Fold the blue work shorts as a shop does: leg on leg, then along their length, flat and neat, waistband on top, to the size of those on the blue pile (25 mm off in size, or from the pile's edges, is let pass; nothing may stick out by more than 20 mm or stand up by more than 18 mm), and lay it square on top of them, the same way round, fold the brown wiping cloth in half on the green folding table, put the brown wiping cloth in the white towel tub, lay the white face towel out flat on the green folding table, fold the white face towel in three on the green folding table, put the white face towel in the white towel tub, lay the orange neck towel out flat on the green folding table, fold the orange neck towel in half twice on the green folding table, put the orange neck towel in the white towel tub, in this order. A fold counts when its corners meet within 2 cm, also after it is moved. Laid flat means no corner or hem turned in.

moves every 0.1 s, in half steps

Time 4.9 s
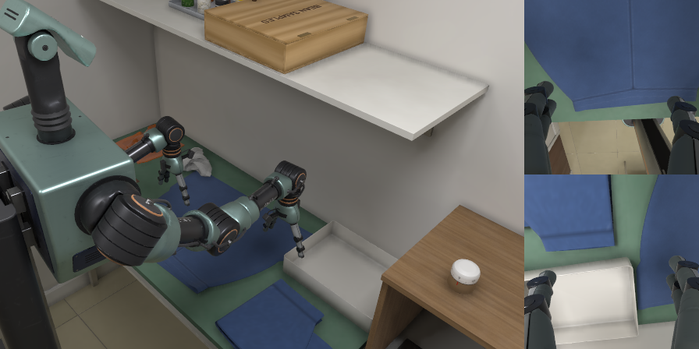C535 R527757533500600500437500578126t500425646i512574647m488574647e479692469 L437757589500600500563500422126t500575645i512426647m488426647e377716540

R498498496t500501500i500499500m500499500 L500498498t500499500i500501500m500501500
R500500488t500509500i500491500m500491500 L502502496500498500500t500491500i500509500m500509500
R502504478502498500500t500512500i500488500m500488500 L508508492500496500500t500488500i500512500m500512500
R507512460504494498500t500511500i500489500m500489500 L516518486498494500500t500489500i500511500m500511500
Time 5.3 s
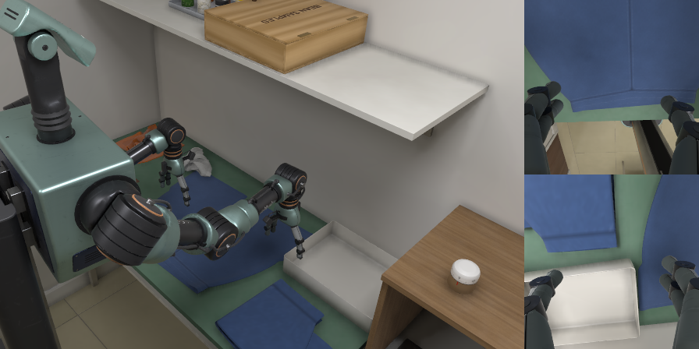C535 R528758530500600501436500577111t500435646i512564647m488564647e478694468 L438758588499600499565500424112t500565646i512436647m488436647e378716539

R509518442504492498500t500508499i500490499m500490499 L524528482496490500500t500492500i500511500m500511500
R511522428504490498500t500506500i500489500m500489500 L530534479496488502500t500493500i500511500m500511500
R511524422504488498500t500506500i500489500m500489500 L532538475496486502500t500494500i500511500m500511500
R507526418504488498500t500506500i500488500m500488500 L533540473496484500500t500494500i500511500m500511500
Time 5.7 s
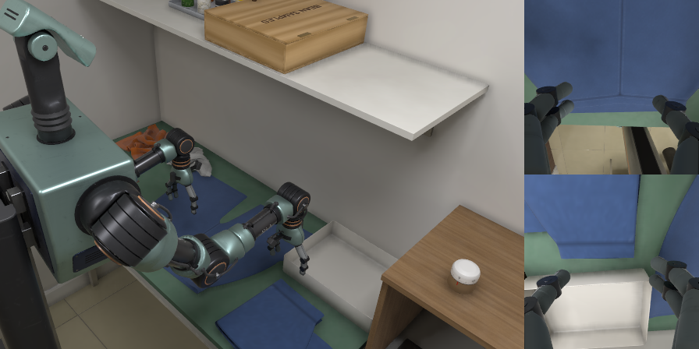C535 R530763515502600504430498571091t500443646i512551647m488551647e473706457 L445767584499600495572498430091t500557646i512449647m488449647e385717535

R503526418504488498500t500507500i500489500m500489500 L532540475496484500500t500494500i500511500m500511500
R497526422504488498500t500508500i500489500m500489500 L532536475496486502500t500493500i500511500m500511500
R491526426504488498500t500508500i500488500m500488500 L531534473496484502500t500492500i500511500m500511500
R485524434504488498500t500509500i500488500m500488500 L529530473496484500500t500491500i500512500m500512500
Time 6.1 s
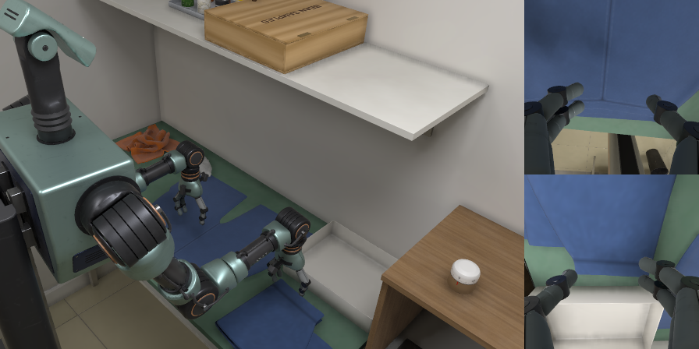C535 R529769498503600508424497565068t500452646i512537647m488537647e468715443 L452775578498600492580496440070t500549646i512461647m488461647e392717531

R479522440504488498500t500509500i500488500m500488500 L527524472496486500500t500491500i500512500m500512500
R471522447504488498500t500509500i500495500m500495500 L525520472496486500500t500491500i500505500m500505500
R463522453504488498500t500511500i500496500m500496500 L523518470496486500500t500491500i500505500m500505500
R455522459504490498500t500512500 L523516470496486500500t500489500
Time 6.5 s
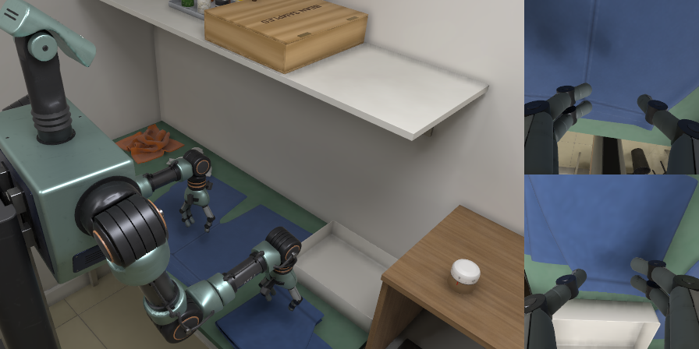C535 R522774488503599511418497557049t500464646i512530647m488530647e460721432 L458780572499599488586495448051t500538646i512470647m488470647e396717528

R451522459504490500500t500503499i500495499m500495499 L523512470496488500500t500497499i500504499m500504499
R451520459504488500500t500513497i500487497m500487497 L521510470496488498500t500487497i500512497m500512497
R451520457504488498500t500504499i500497499m500497499 L521510470496488498500t500497499i500502499m500502499
R449520457504490498500t500514497i500493498m500493498 L521512468496490500500t500486497i500508498m500508498
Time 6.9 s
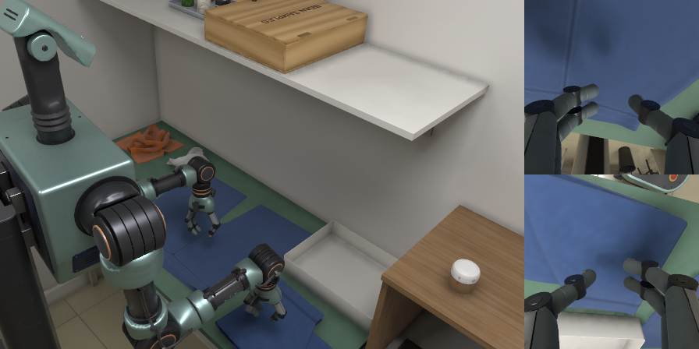C535 R511779479503599514413496550031t500473644i512522645m488522645e449724422 L463783566501599485590493457035t500528644i512477645m488477645e399717525

R445520455502490500500t500498501i500506501m500506501 L521510470496490500500t500501501i500495501m500495501
R445518455502490500500 L519508470496488500500
R445518453504490498500 L517508468496488498500
R443518451504488498500t500497501i500503501m500503501 L515508468496488498500i500497501m500497501
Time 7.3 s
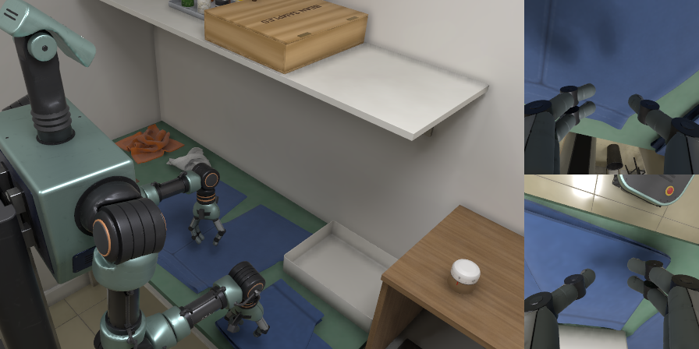C535 R499783469503598517410495543037t500472645i512527646m488527646e437723411 L467785559502598482593491465039t500529645i512473646m488473646e402717522

R439518449504488500500 L515506468496488500500
R439518449504490500500 L515504468496490500500
R439516451504490498500 L515504468496490500500
R441514453502490498500 L511504468496490500500
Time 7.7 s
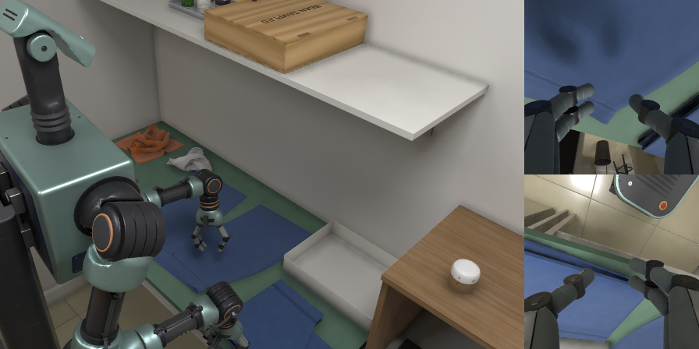C535 R486787458502598520406495535039t500471645i512528647m488528647e424719400 L470787552504598479596491473040t500529645i512472647m488472647e404717519

R443514455502490500500 L509502472496490498500
R453510463502492500500 L506500478498492498500
R468506475502496500500 L504498484498494500500
R480504486502498500500 L502498490
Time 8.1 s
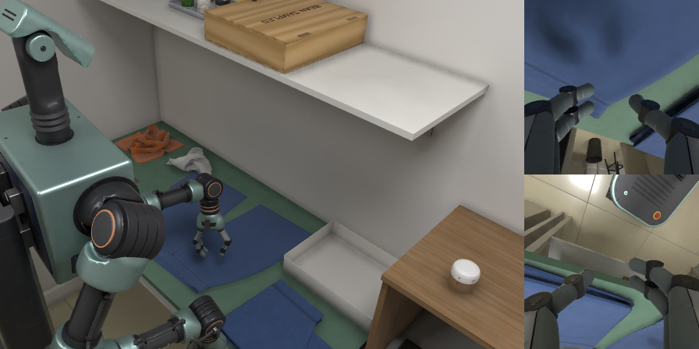C535 R477789452501598521405495530039t500471645i512528647m488528647e416714392 L472787548505597478597490478040t500529645i512472647m488472647e404717516

R492500494
hold
hold
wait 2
L498498498
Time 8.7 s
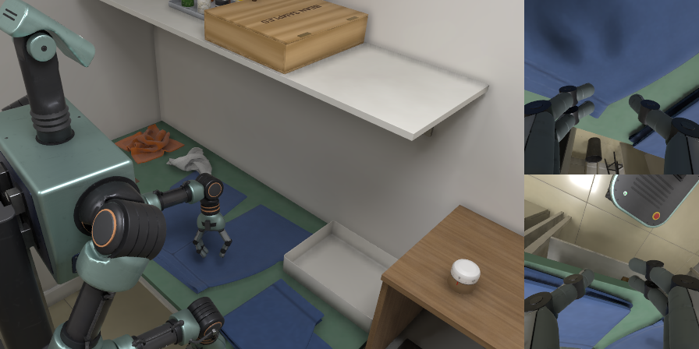C535 R477789451501598522405494530039t500471645i512528647m488528647e415714391 L472787548505597478597490478040t500529645i512472647m488472647e404717515

R498498498 L496496498
hold
hold
hold
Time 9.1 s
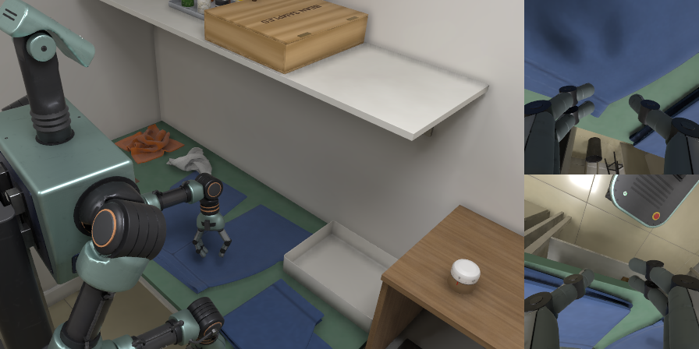C535 R477789451501598522405494530039t500471645i512528647m488528647e415714391 L472787547505597478597490478040t500529645i512472647m488472647e404717515

B500502499
B500506498
B501512496
B501519494
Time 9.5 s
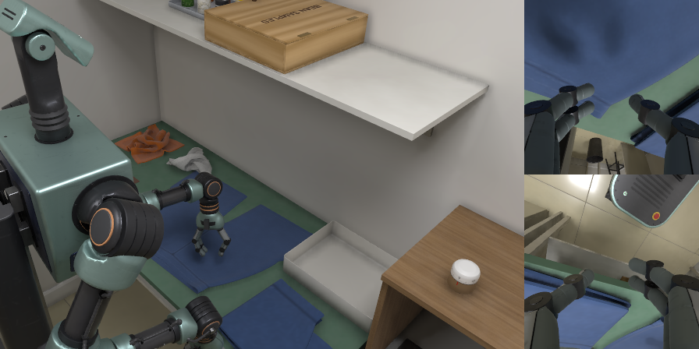C535 R475789453501598522405494531039t500471645i512528647m488528647e413714393 L471786549505597478597490477040t500529645i512472647m488472647e403717517

B502526492
B502531490
B502536488
B502541486
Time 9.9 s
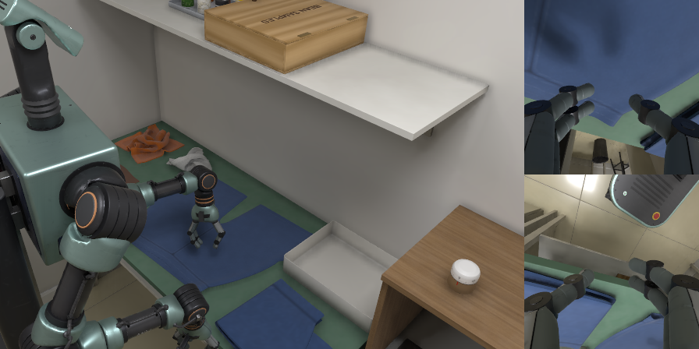C535 R467789463502598522406494534039t500471645i512528647m488528647e404714403 L465787559504597477596490474040t500529645i512472647m488472647e397717528

L498498498 B503546485
B504551484
B504556482
B504559480
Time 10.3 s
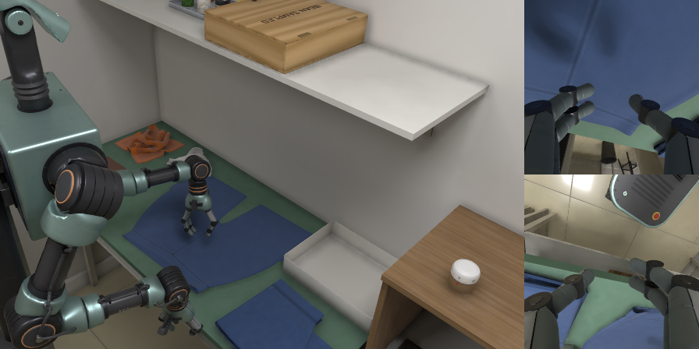C535 R454789478503598522408494539039t500471645i512528647m488528647e389714421 L458787574503597477595490469040t500529645i512472647m488472647e389717545

B505564479
B505565479
B505567478
B505569477
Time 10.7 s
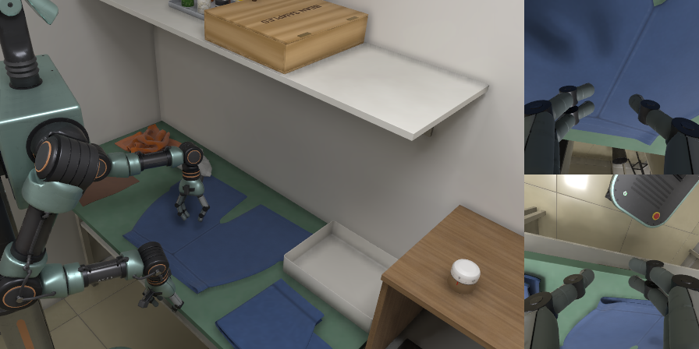C535 R440789498505598521411495545039t500471645i512528647m488528647e371714445 L450787594502597477592490463040t500529645i512472647m488472647e379717570

B505571477
B505573476
B505573476
B505572476
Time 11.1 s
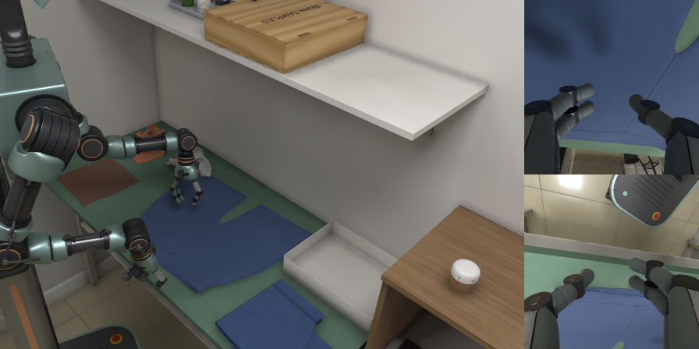C535 R427789518506598521414494551039t500471645i512528647m488528647e353714474 L443787613500597477590490457040t500529645i512472647m488472647e370717597

B505571477
B506571476
B506568477
B505567478
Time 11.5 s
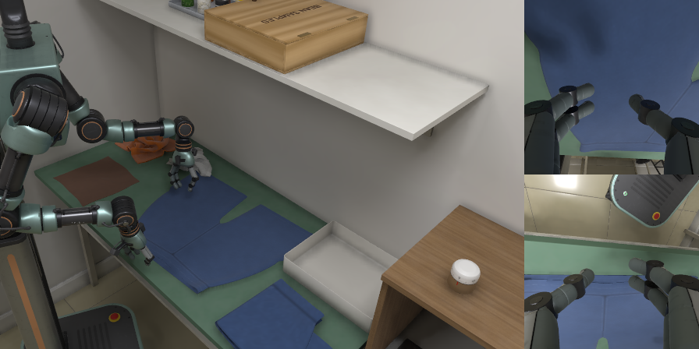C535 R413789545508598520418494557039t500471645i512528647m488528647e338714502 L437787638498597477586490450040t500529645i512472647m488472647e364717624

B504563479
B504559480
B504558481
B503552483
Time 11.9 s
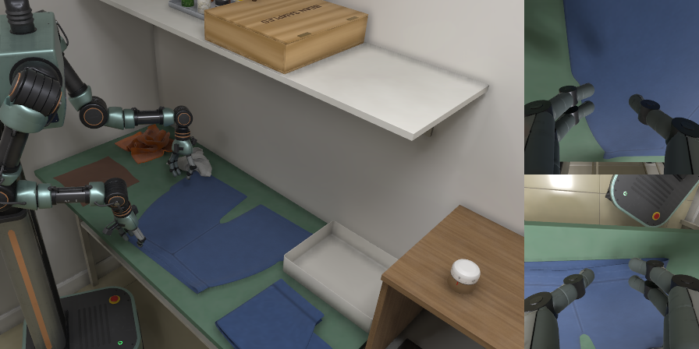C535 R404789565509598520422495562039t500471645i512528647m488528647e326714528 L433787657497597477583490445040t500529645i512472647m488472647e359717648

B503547485
B503543486
B503538488
B502533489
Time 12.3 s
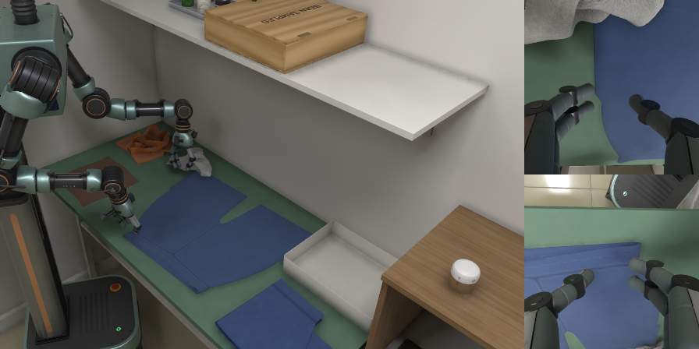C535 R399789580510598519424495565039t500471645i512528647m488528647e319714547 L432787670496597477581490442040t500529645i512472647m488472647e357717665

B501527491
B501520493
B501514495
B501508497
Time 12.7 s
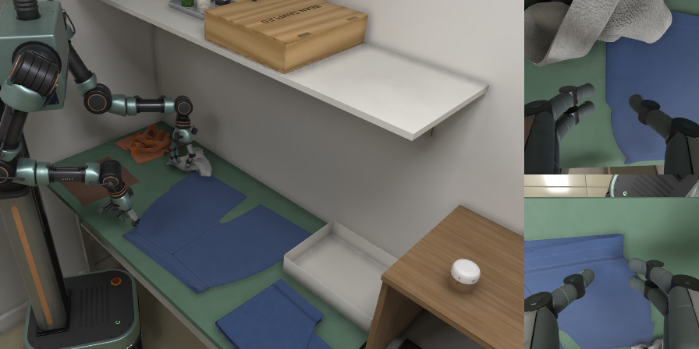C535 R396789587510598519426495567039t500471645i512528647m488528647e315714556 L431787676496597477579490440040t500529645i512472647m488472647e356717674

hold
hold
hold
hold
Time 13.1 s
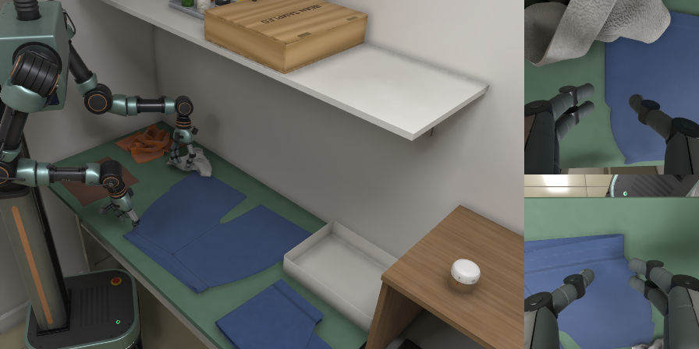C535 R396789586510598519426494567039t500471645i512528647m488528647e315714557 L431787676496597477579490440040t500529645i512472647m488472647e357717675

hold
R498502502 L498502500
R496506504 L500508498502500502500
R496510504498502498500 L502514494
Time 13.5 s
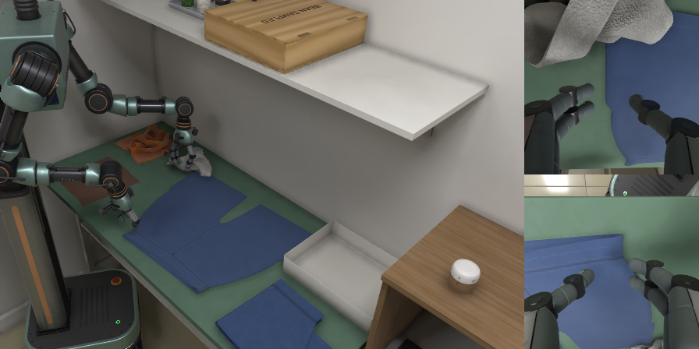C535 R396790587510598519426495567039t500471645i512528647m488528647e315714558 L432788676495597478579491440040t500529645i512472647m488472647e357717674

R494514504 L502520492502500504500
R494518506498502498500 L502524492504500504500
R494520506498502496500 L502528492504500504500
R494524506498502496500 L502528494504500504500
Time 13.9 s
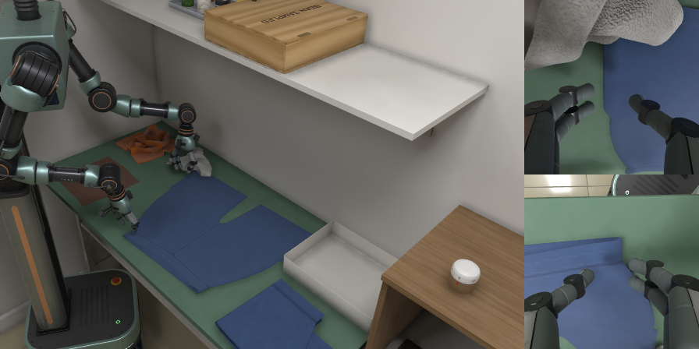C535 R395795588513598517427497568039t500471645i512528647m488528647e314713561 L432794674491598481580495440040t500529645i512472647m488472647e361715674

R494524504496502498500 L502528496504500504500
R496524502496502498500 L502528496504500504500
R498526502498502498500 L500528498504500506500
R498524500500502498500 L498526498
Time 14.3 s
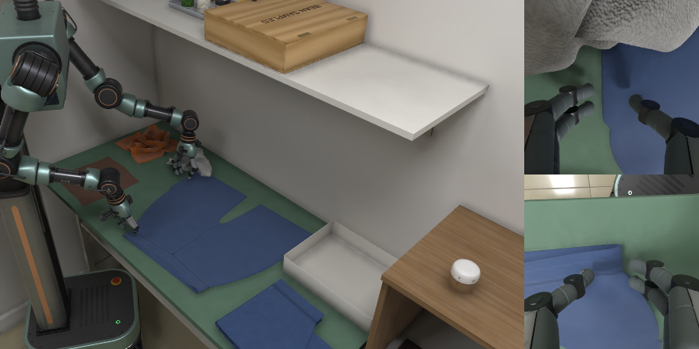C535 R395801589514598515428500569039t500471645i512528647m488528647e314714563 L433801674487598483580500440040t500529645i512472647m488472647e367712675

R498522500 L498522500
R498518500 L498516500
R498512500 L498510500
hold
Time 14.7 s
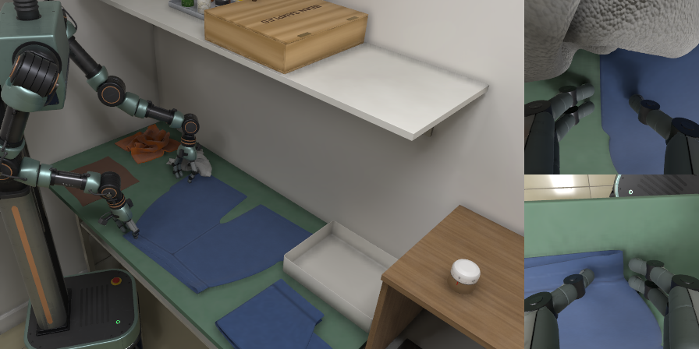C535 R395804589515598515428500570039t500471645i512527646m488528647e316714563 L433804673487598483580500440040t500529645i512472646m488472647e370710676

L498504500
hold
hold
R500502498t500504500i500496500m500496500 Lt500496500i500503501m500504500
R502502496t500505500i500495500m500495500 L500502500t500495500i500504501m500505500
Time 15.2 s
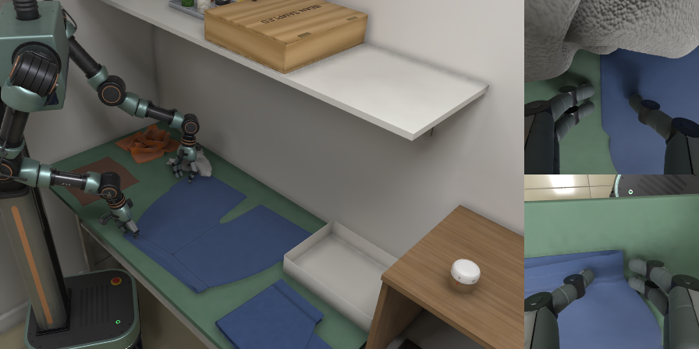C535 R395804589515598515428500570039t500471646i512528646m488527647e316714563 L433804674487598484580501440039t500529645i512473646m488473647e370709676

Rt500505500i500495500m500495500 L500502498m500505500
R504502496t500505500m500495500 L502504498t500495500i500505500m500505500
R504502494t500505500m500495500 L502504496t500495500m500505500
R506502494t500505500m500495500 Lt500495500m500505500
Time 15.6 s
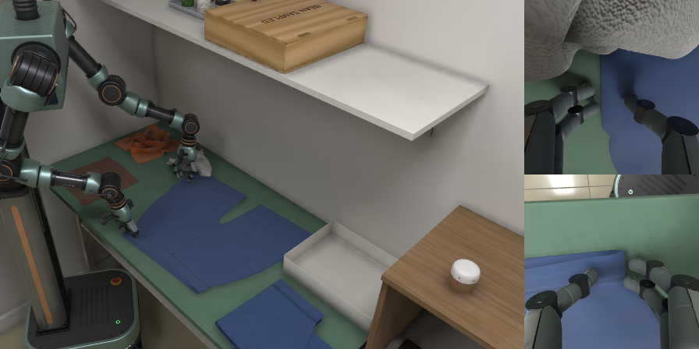C535 R395804588514598516428499570031t500477646i512528647m488522647e316715562 L433804674487598484580501440031t500524645i512473647m488478647e371709676

R504502494t500505500i500499500m500495500 L504504496t500495500m500505500
R504502494t500506500m500495500 L504504496t500495500m500505500
R504502494t500506500m500495500 L504504496t500495500m500505500
R504502494t500506500i500499500m500495500 L504504496t500495500i500501500m500505500
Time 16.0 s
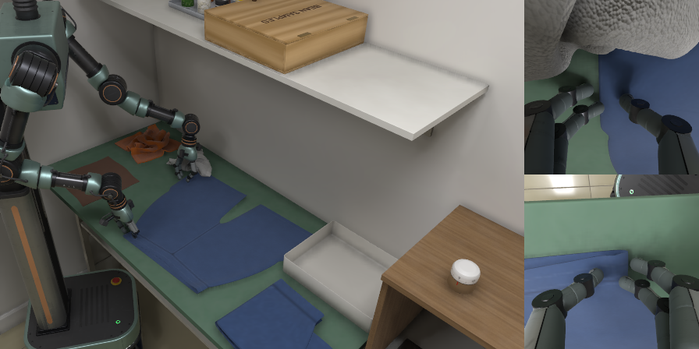C535 R396804587514598516428499570023t500483646i512530647m488515647e317715561 L433804673487598484580501440022t500517645i512471647m488485647e372709676

R504502494t500506500i500499500m500495500 L504504496t500495500m500505500
R504502494t500507500m500494500 L504504496t500495500i500501500m500505500
Rt500507499i500499499m500494499 L502504496t500495500i500501500m500505500
R502502496t500507499m500494499 L502504496t500495500i500501500m500505500
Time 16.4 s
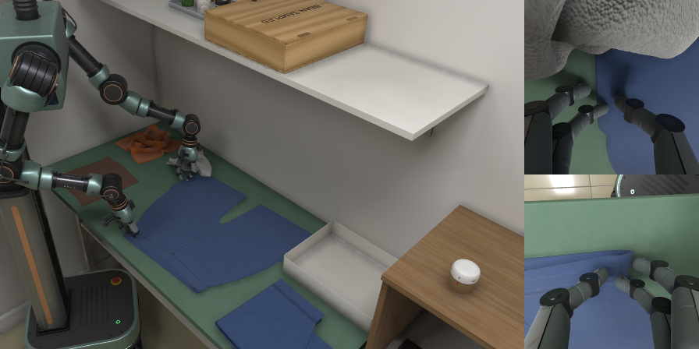C535 R397804587514598516428499570017t500488647i512533647m488511647e318715560 L434804673487598484580501440016t500512645i512468647m488490647e372708676

R502502496t500507499i500499500m500494500 Lt500495500i500501500m500506500
Rt500507499 Lt500495500i500501500m500506500
Rt500507499m500494500 Lt500495500i500501500m500506500
R498502500t500505499i500499500 Lt500495500i500501500m500505500
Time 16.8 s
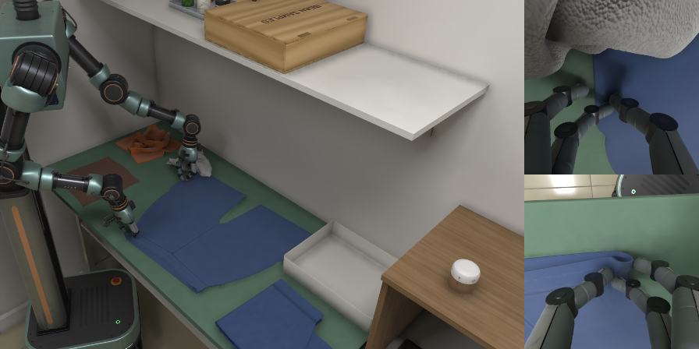C535 R397804586515598515428500570010t500493646i512533647m488506648e318715560 L434804672487598484580501440009t500506646i512466646m488495647e373708676

Rt500513493i500489498m500489495 Lt500494497i500505499m500506497
Rt500525485i500479495m500480489 Lt500482490i500516497m500515492
Rt500532478i500474492m500473484 Lt500473482i500526494m500523486
Rt500529480 Lt500472480i500527493m500524485
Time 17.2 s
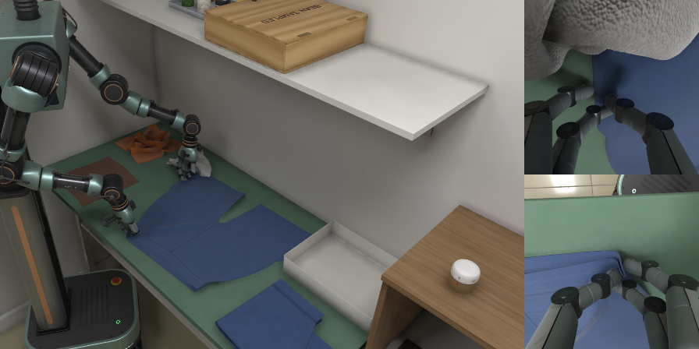C535 R398804586515598515428500570000t500506640i512520644m488498644e318715560 L434804672487598484580501440000t500497642i512477644m488498646e373708676

Rt500517488i500487496m500483491 Lt500478484i500517495m500524486
Rt500512493i500492498m500490495 Lt500487492i500504500m500518491
Rt500507497i500497500m500494498 Lt500494497i500498502m500509496
Rt500506498i500498500m500495498 Lt500497500i500494503m500506498
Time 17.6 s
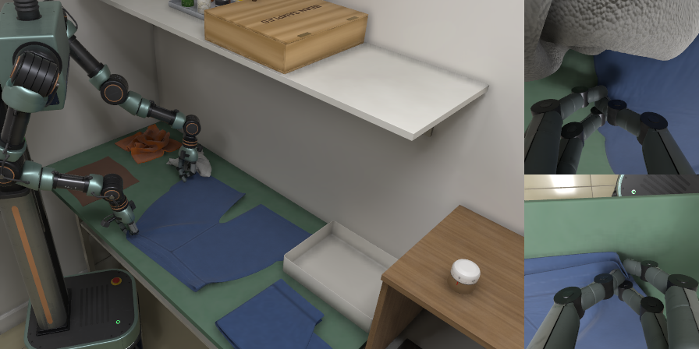C535 R397804586515598515428500570000t500506641i512520644m488496644e318715560 L434804672487598483580500440000t500491639i512487642m488504644e372708676

Rt500506497i500497500m500494498 Lt500494498i500498501m500509496
Ri500496499m500493497 Lt500491495i500502500m500512494
Ri500495499 Lt500487491i500506498m500516491
Lt500485489i500509497m500518489
Lt500483486i500511495m500520487
Lt500484487
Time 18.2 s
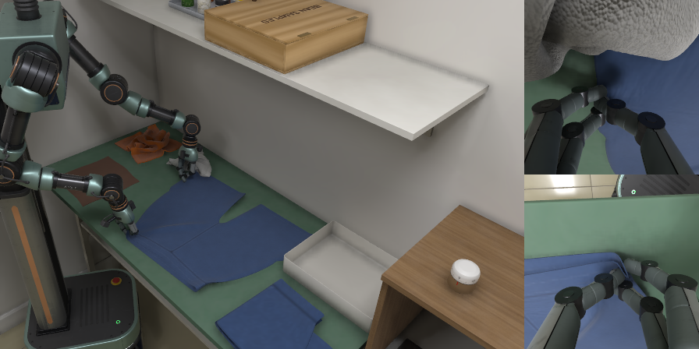C535 R397804586515598515428500570000t500506642i512521645m488496644e318715560 L434804672487598483580500440000t500489639i512487643m488504644e372708676

Li500510496m500519488
Lm500517489
R498498500 L500496500t500494494i500505498m500509494
R498496500502500502500 L498492500t500515504i500494502m500486502
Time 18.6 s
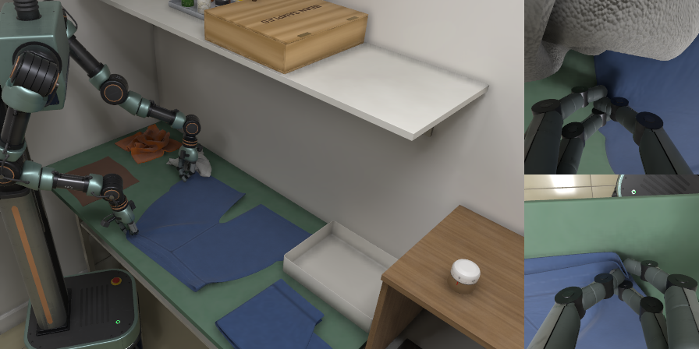C535 R397804586515598515428500570000t500506642i512521645m488496644e318715560 L434804672487598483580500440000t500489639i512487643m488506643e372708676

R498492500504500504500 L498490500t500536507i500485504m500469504
R500490498504500504500t500507496 L496488498t500537508i500483504
R500490498506500506500 L498486498t500531507m500473504
R498490500508500508500 L496486500t500520502m500481501
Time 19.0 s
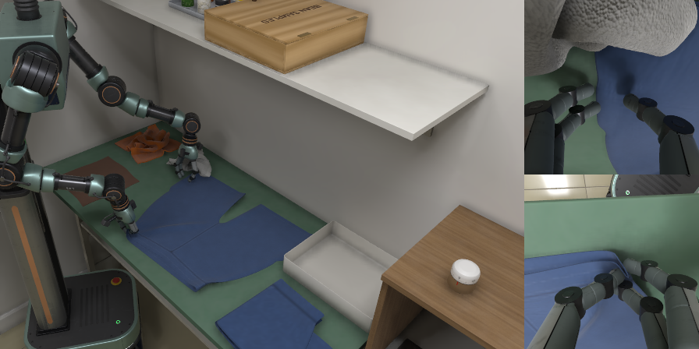C535 R397802586510598519428494570000t500506642i512521645m488496644e319716557 L434802672487598483580500440033t500525647i512471647m488478646e370710676

R498490500508500508500 L498488502498500498500t500509499m500490500
R500490498506500508500 L496490502498500496500
R500492498506500506500 L494492502498500496500
R500494498508500506500 L494492502498500496500
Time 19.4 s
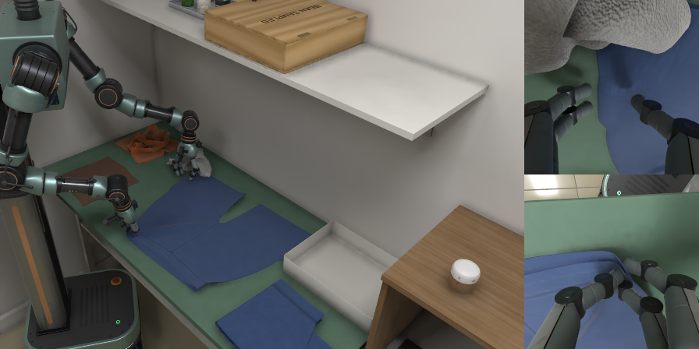C535 R397801586505597524429486569000t500506642i512521645m488496644e322717553 L434800673490598482580497440044t500531645i512470647m488470646e367712675

R500494496508500508500 L494492504498500496500
R500494496508500508500 L494494506496500498500
R500496498506500506500 L492496506496500498500
R500498498506500506500 L492496504
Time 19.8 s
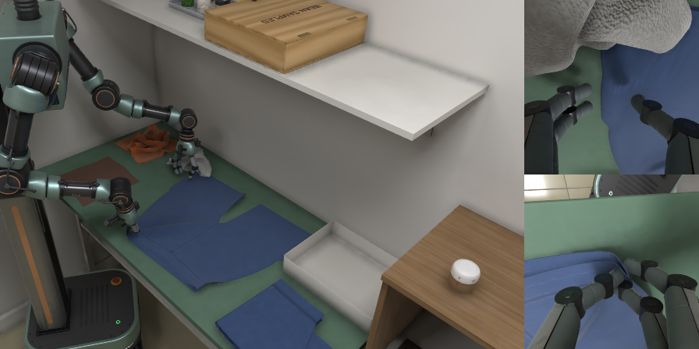C535 R398800586500596529430479568000t500506642i512521645m488496644e325717549 L433799674492598480580494440045t500531645i512470647m488470646e364713676

L494496502500500498500
R498498498504500502500 L496498502500500498500
R498498500
hold
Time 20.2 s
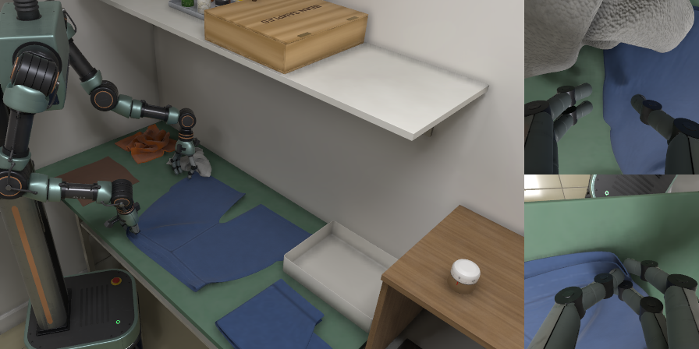C535 R398800585498595532431476568000t500506642i512521645m488496644e327718547 L432799674492598480580494440045t500531645i512470647m488470646e362714675

hold
hold
R496498502 L496498504 B500498500
R492498508 L494496508 B501496500
R490498512 L490498514 B502492500
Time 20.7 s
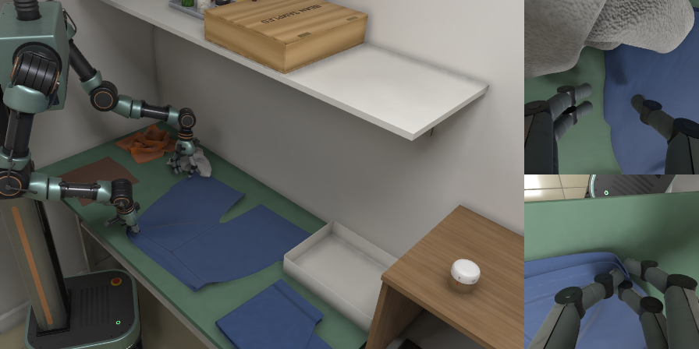C535 R398800586498595531431476568000t500506642i512521645m488496644e326718547 L432799674493598480580493440045t500531645i512470647m488470646e362715675

R488498516500498502500 L488498516 B503490500
R486500520 L486498520 B504488500
R486500522500500500500 L486498520 B504487500
R484498522 L484500522 B504487500
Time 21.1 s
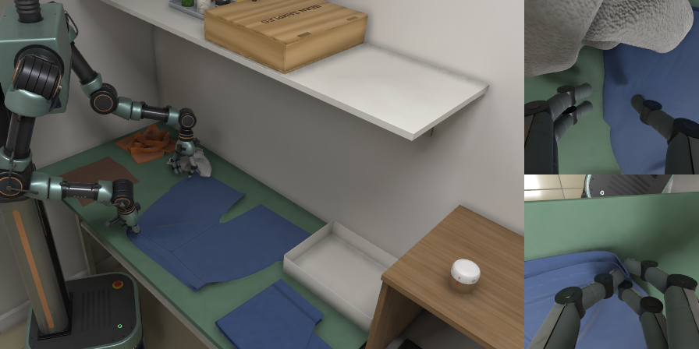C535 R398800586498595531430476568000t500506642i512521645m488496644e327718548 L432799674492598480580494440045t500531645i512470647m488470646e362716673

R486498518 L486498518 B503489500
R488498514 L488496516 B503492500
R492498510 L492498510 B502495500
R494498506 L494500506
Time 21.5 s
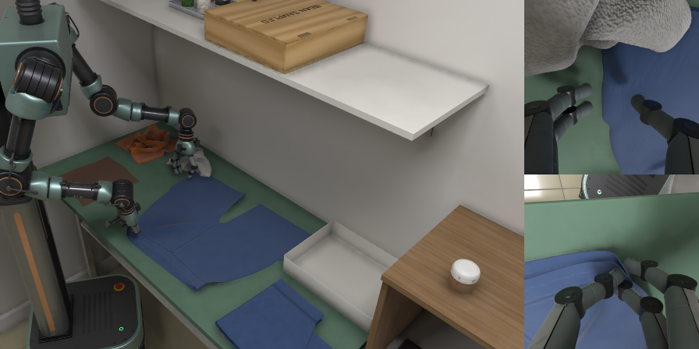C535 R398800585498595531430476568000t500506642i512521645m488496644e327717548 L433799674493598480580494440045t500531645i512470647m488470646e362717671

hold
hold
hold
hold
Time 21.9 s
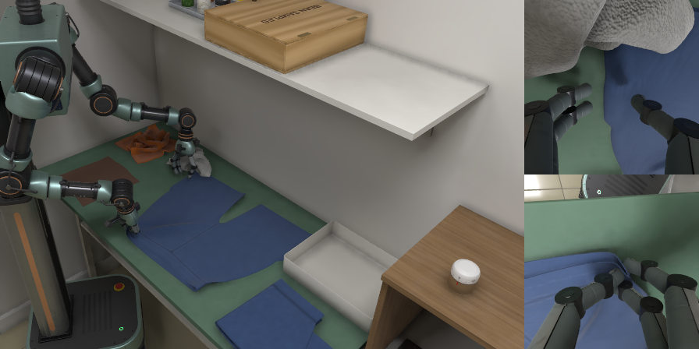C535 R398800586498595531430476568000t500505642i512521645m488496644e327717549 L432799674493598480580494440045t500531645i512470647m488470646e362717671

hold
L500498498502500500500
L500498498504500498500
L502500498508500498500
